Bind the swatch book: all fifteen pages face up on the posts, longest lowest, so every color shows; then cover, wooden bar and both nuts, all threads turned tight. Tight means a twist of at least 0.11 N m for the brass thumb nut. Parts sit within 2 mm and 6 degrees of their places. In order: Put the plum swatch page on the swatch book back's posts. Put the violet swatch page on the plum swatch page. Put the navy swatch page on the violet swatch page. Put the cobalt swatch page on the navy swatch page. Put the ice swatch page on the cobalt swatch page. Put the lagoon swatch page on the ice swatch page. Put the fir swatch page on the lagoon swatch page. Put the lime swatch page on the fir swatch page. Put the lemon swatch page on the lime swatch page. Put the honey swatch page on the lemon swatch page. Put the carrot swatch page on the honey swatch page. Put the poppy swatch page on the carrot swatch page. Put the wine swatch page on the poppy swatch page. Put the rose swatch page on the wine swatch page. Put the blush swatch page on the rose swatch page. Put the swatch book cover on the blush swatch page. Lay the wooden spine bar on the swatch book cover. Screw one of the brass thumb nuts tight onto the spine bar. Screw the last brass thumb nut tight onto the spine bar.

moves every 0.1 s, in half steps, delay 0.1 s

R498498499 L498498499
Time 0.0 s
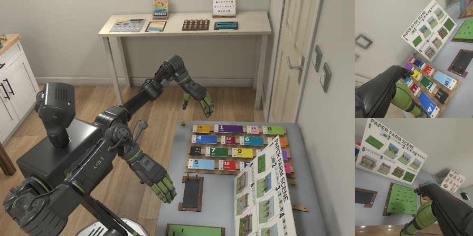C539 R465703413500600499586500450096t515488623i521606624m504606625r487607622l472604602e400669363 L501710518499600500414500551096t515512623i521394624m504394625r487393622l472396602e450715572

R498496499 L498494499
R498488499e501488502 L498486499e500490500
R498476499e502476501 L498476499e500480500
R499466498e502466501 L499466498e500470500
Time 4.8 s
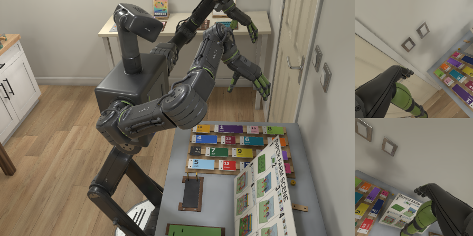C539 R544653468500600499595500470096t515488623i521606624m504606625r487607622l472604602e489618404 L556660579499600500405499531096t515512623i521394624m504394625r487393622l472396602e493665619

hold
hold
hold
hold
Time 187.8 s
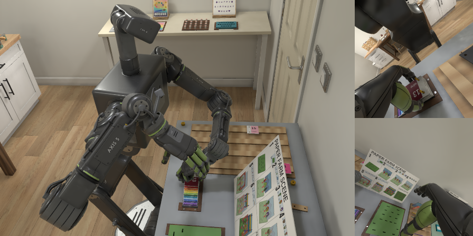C539 R489663399500600500595500470096t515488623i521606624m504606625r487607622l472604602e417654363 L491758466498600499599502487055t515488624i524418625m506418626r490459560l479460554e527710533

hold
Lt500497500i500501500m500501500
L499500502t499500500i500499500m500500501
Lt500502500i500498500m500498500
L499498502t500504500i500496500m500496500
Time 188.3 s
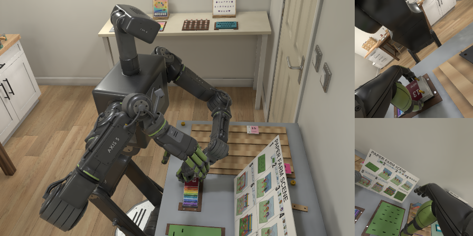C539 R489663399500600500595500470096t515488623i521606624m504606625r487607622l472604602e417654363 L491758466498600499599502487056t515489624i524418625m506418626r490459560l479460554e527710533

L501496502t500504500i500496500m500496499
L501492502r500500501l500500501
L498486501r500500502l500501502
L499480502r500499503l500501504
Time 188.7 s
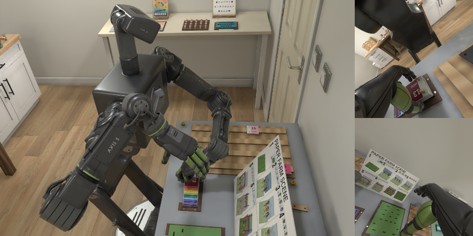C539 R489663399500600500595500470096t515488623i521606624m504606625r487607622l472604602e417654363 L491758466498600499599502487064t514492624i524414625m506414625r490459560l479460555e527710533

L503466503r500500503l501501503
L510452505498496501500l501501502
L528452510498486501500r500500502l500500501
L552460520500476500500r500500502l500500501
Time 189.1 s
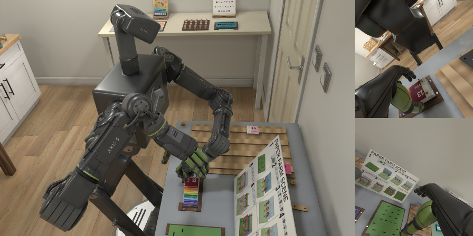C539 R489663399500600500595500470096t515488623i521606624m504606625r487607622l472604602e417654363 L492751466498600498599502488065t514493624i524414625m506413625r490459564l479461558e529708533

L580474534502464501500
L596488546501454502500r500501501e517478583
L605494556500450500500
L606496560500450500500
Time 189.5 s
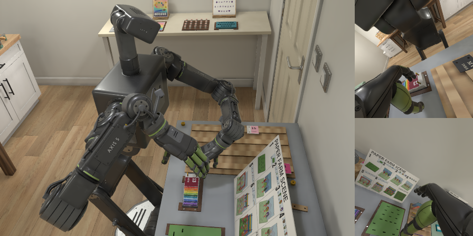C539 R489663399500600500595500470096t515488623i521606624m504606625r487607622l472604602e417654363 L508745472497600498599503514065t514493624i524413625m506413625r490459566l479461559e533704547

L606498560500448500500
L607500557502448499500
L608500551502448499500
L611498541500448500500
